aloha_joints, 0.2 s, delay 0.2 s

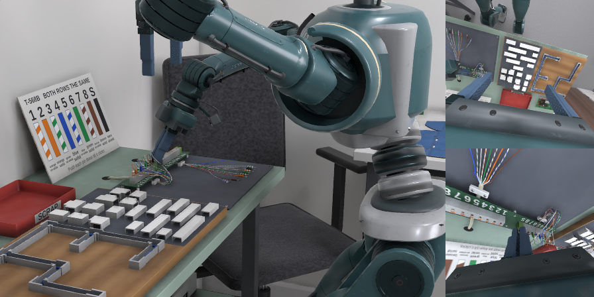R joints 81 40 -95 107 -115 55 -150, 498 -74 852, 36 34 -87, -69 72 -1, 4. L joints 132 50 -98 113 -56 102 -116, 353 200 1126, 0 0 -100, 0 100 0, 110. Torso joints 349. Base. Camera -212 1418 1376, 33 -90 -29, -94 -35 1
[2.298, 0.878, -1.718, 1.971, -0.980, 1.772, -2.021, 1.00, 1.411, 0.698, -1.666, 1.875, -2.007, 0.965, -2.617, 0.03, 0.349, 0.000, 0.000, 0.000]

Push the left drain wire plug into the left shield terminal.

[2.299, 0.878, -1.718, 1.971, -0.980, 1.772, -2.021, 1.00, 1.407, 0.696, -1.668, 1.872, -2.010, 0.963, -2.616, 0.00, 0.348, 0.000, 0.000, 0.000]
